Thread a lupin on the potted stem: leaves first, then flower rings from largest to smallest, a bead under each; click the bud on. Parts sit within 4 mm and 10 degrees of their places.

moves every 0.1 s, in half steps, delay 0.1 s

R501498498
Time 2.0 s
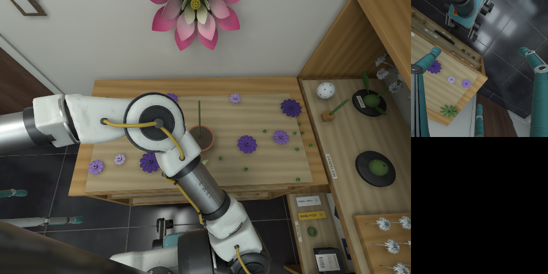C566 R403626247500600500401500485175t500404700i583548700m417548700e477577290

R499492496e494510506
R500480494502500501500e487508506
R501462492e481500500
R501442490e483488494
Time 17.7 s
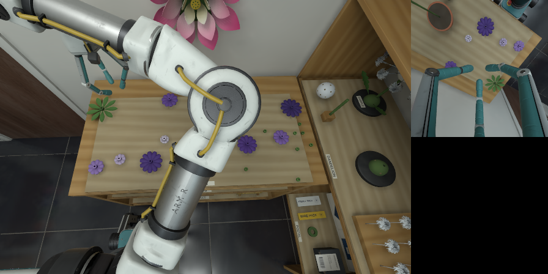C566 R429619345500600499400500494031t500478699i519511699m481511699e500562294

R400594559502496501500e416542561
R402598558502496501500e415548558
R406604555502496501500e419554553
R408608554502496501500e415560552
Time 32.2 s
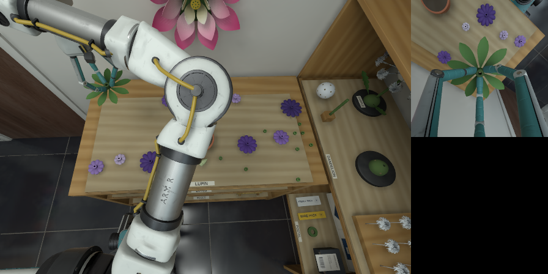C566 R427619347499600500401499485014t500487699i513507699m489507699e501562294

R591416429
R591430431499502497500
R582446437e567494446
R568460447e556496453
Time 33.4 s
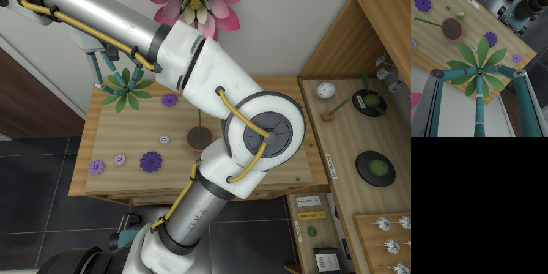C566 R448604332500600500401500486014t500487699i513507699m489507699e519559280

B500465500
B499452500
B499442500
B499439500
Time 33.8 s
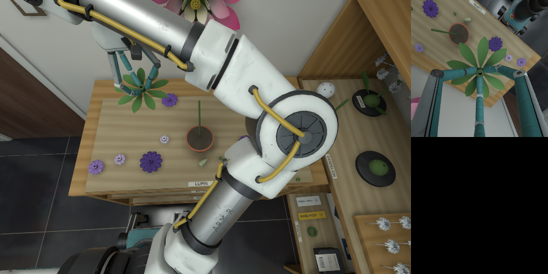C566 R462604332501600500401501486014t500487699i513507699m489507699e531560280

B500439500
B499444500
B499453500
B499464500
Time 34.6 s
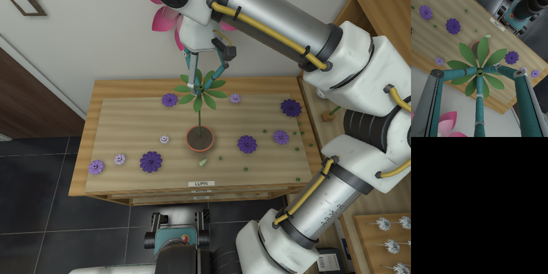C566 R497605333500600500401500486014t500487699i513507699m489507699e565558282

hold
hold
hold
hold
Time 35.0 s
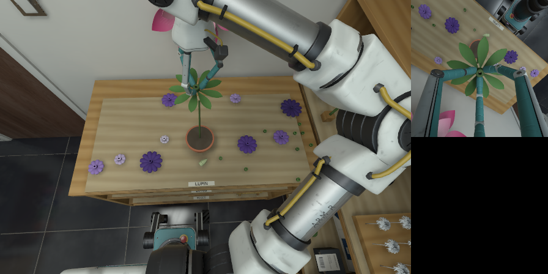C566 R496604333500600500401500486014t500487699i513507699m489507699e565559282

hold
hold
hold
R497506497
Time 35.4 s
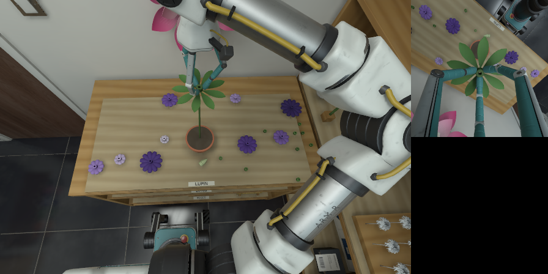C566 R497604333500600500401500486014t500487699i513507699m489507699e567559281

R498516499
R498524499
R498526499
R496518499
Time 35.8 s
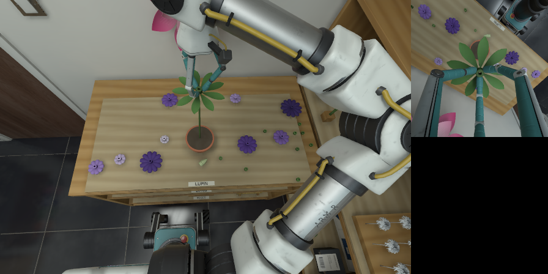C566 R497607334500600500401500486014t500487699i513507699m489507699e567560282

hold
hold
hold
hold
R499516497
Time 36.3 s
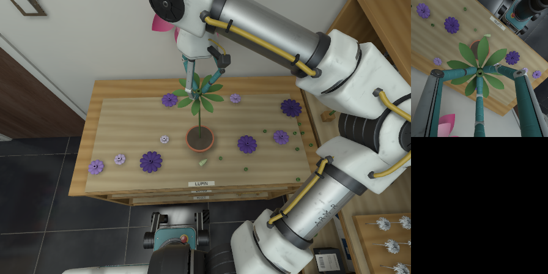C566 R497609334500600500401500486014t500487699i513507699m489507699e568561282

R499532497
R499544497
R498544499e516520501
R498536499
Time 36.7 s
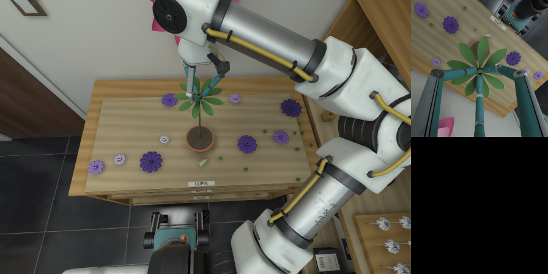C566 R497615334500600500401500486014t500487699i513507699m489507699e570564283

R497530497
R497532497
R499534497
R499528497
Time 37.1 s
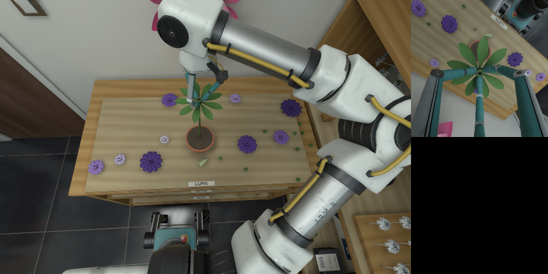C566 R497621334500600500401500486014t500487699i513507699m489507699e571566283

hold
hold
hold
hold
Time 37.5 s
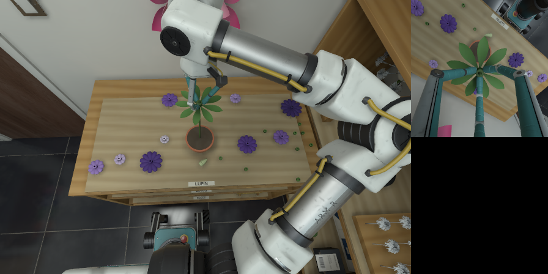C566 R497623334500600500401500486014t500487699i513507699m489507699e571567283

hold
R496516499
R496538499
R498570499e518528504
R498592499e521538507
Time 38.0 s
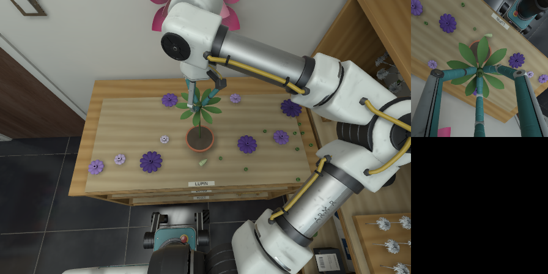C566 R497628334500600500401500486014t500487699i513507699m489506699e572569284

R499608497e525544506
R499612497e522546510
R499598497
R497576497
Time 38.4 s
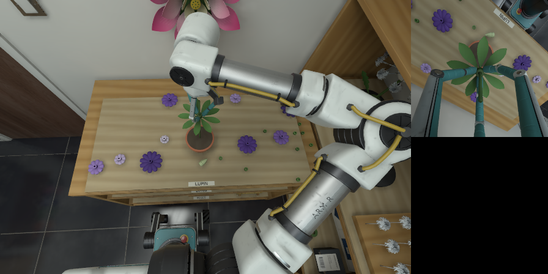C566 R497646334500600500401500486014t500487699i513507699m489506699e575575286

R497544497
R497522497
hold
hold
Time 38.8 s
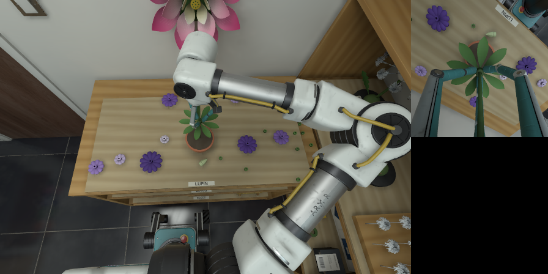C566 R497652334500600500401500486014t500487699i513507699m489506699e575578287

hold
hold
Rt500502500i495497499m502498500
Rt500481505i514508505m484509505
Rt500450507i538522507m465520507
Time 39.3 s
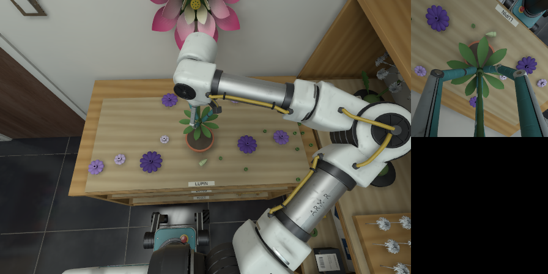C566 R497652334500600500401500486019t500484701i514508700m487507700e575578287

Rt500441504i552530503m439536502
Rt500446497i553531496m452528498
Rt500465493i536521493m463521493
Rt500478495i520512495m483510495
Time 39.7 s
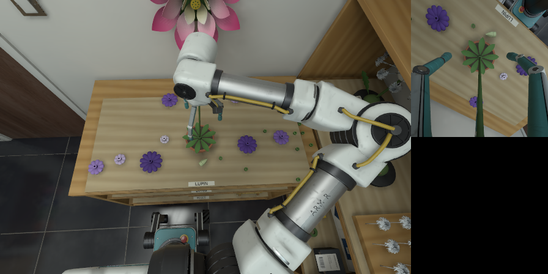C566 R497652334500600500401500486160t500414702i576544702m426543702e575578287

hold
Rt500496499
R499490497t500506500i495497500m505497500
R499476497t500512500i490494500m510494500
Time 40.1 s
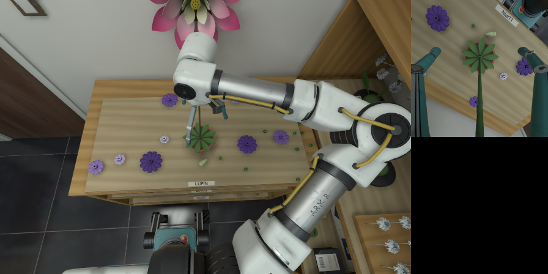C566 R497652334500600500401500486175t500404700i583548700m417548700e575578287

R498452499t500512500i490495500m510494500
R498424499t500511499i491495499m509495499
R496396499t500511500i491495500m509495500e492464485
R497374497t500511500i491494500m510494500e487452481
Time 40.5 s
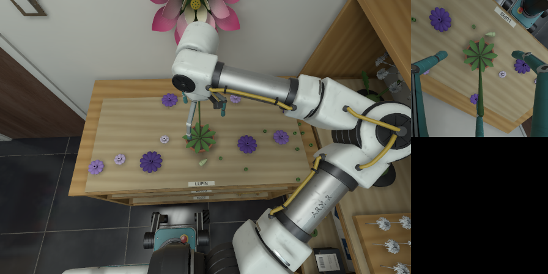C566 R497642334500600500401500486144t500422699i568540700m432539700e575574286

R497362497t500512500i490494500m510494500e484448480
R497360497500500500500t500511500i490494500m510494500e478450484
R505376497t500512500i490495500m510494500e482458485
R519398500t500512500i490494500m510494500
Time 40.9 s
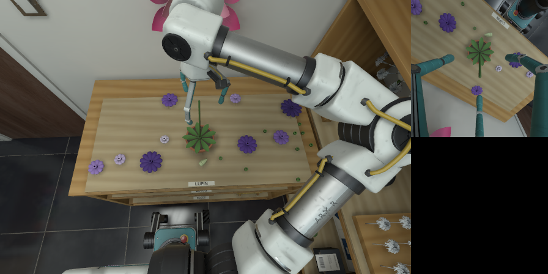C566 R497620334500600500401500486115t500436700i556532700m445532700e571566283

R545430505t500512500i490494500m510494500
R577462511500498500500t500512500i490494500m510494500
R604492518t500512500i490494500m510494500e552532471
R619518521500496500500t500512493i490494499m510494496e562544466
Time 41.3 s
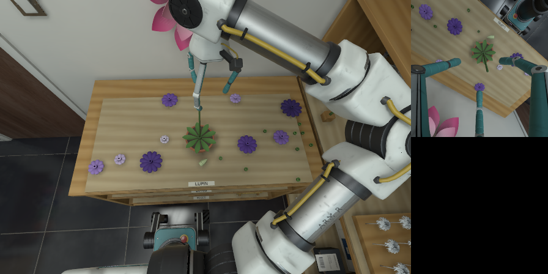C566 R507612336499600500401499485086t500452700i544525700m457525700e575566279

R622542520501494498500t500512482i490494490m510494487
R616566518501494498500t500512472i490494480m510494477
R608586517501494498500t500511476i490494471m510494473
R601602515501494498500t500511486i491495478m509495481
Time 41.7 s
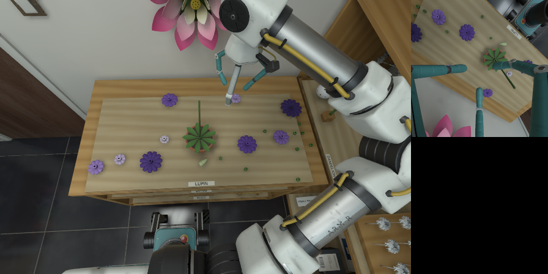C566 R525619339499600500402499482055t500467676i531517685m471517682e583572275

R592610514501492498500t500511496i491495488m509495491e553570467
R587614512501492498500t500506499i491495497m508496498
R582618513501492498500t500505499i495497499m505497499
R578620512t500502499i499500499m501499499
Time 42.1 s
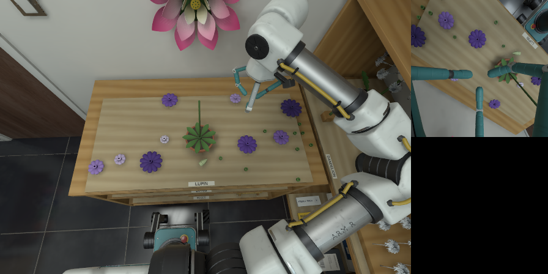C566 R540637342500600500402500478030t500479668i519511668m482511668e592584270

R577624511500494500500t500505498i497499498m503498498
R575624510500494500500t500501500i498499500m501500500e532560468
R572626512502492501500t500501499i497498499m503499499e527556471
R570626511503492499500t500498501i500500501m500500501e521546475
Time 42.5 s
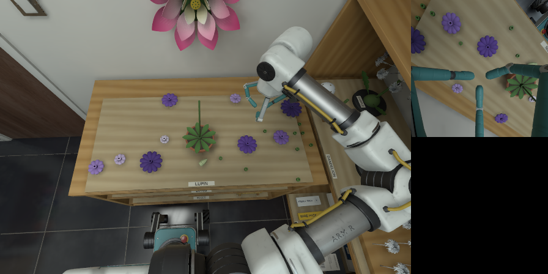C566 R554660345499600499403499474024t500482667i516510667m484510667e599596265

R568628510
R568628510501494498500
R564624509501494498500
R561620508501494498500
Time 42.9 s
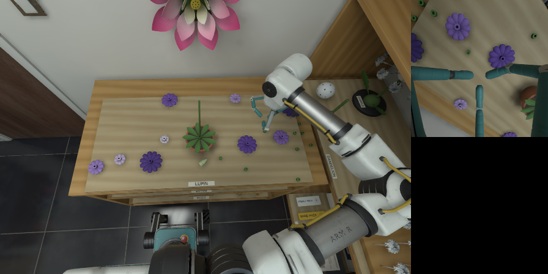C566 R565681347500600499404499471025t500481667i517510667m484509667e601604262

R552604507503494499500
R542582506
R528554503
R515530501
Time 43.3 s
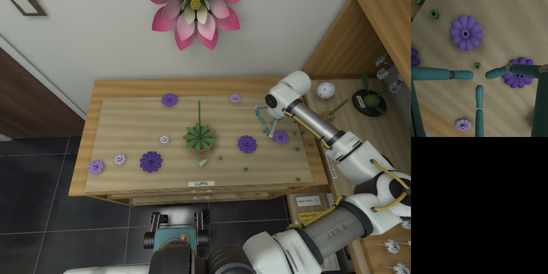C566 R573695348500600500405500468025t500481667i517510667m484509667e602608262

hold
hold
R499496497500500500500
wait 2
R496508499
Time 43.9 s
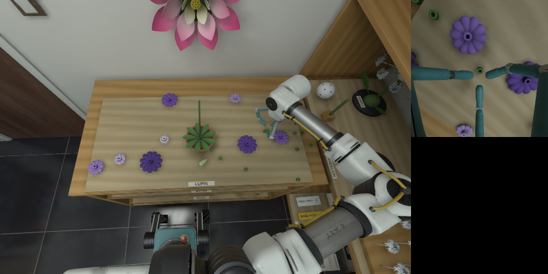C566 R574698348500600500405500468025t500481667i517510667m484509667e602609261

R496524499e498502506
R497542497e497506509
R496550499e494506511
R497550497
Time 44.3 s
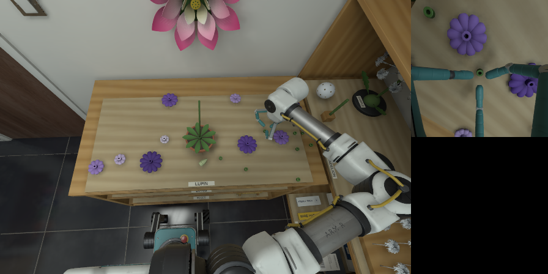C566 R574704349500600500405500468025t500481667i517510667m484509667e601610263

R497542497
R497528497
hold
hold
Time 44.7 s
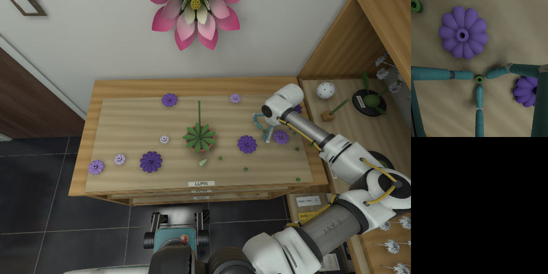C566 R574709348500600500405500468025t500481667i517510667m484509667e601611264

Rt500499501
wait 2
Rt500504501i496497500m504498500
hold
R497500497t500504500i496497500m504498500
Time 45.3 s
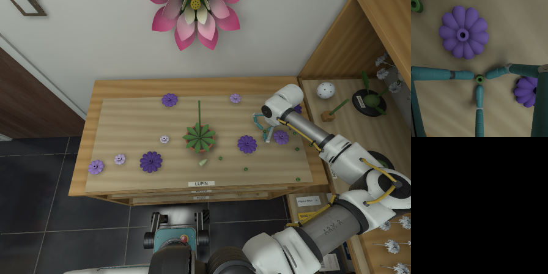C566 R574709349500600500405500468021t500483667i515508667m485508667e601611264

Rt500505500i496498500m504498500
Ri496498500m504497500
Rt500504500i496498500m504497500
Rt500500499i498499499m502499499
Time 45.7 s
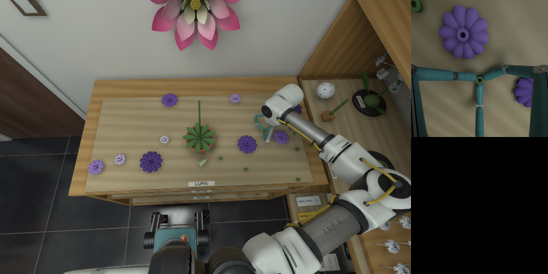C566 R574709349500600500405500468012t500487667i511506668m489506668e601611264

Rt500501499i498499498m502499498
R497492497
R499476497
R495450496
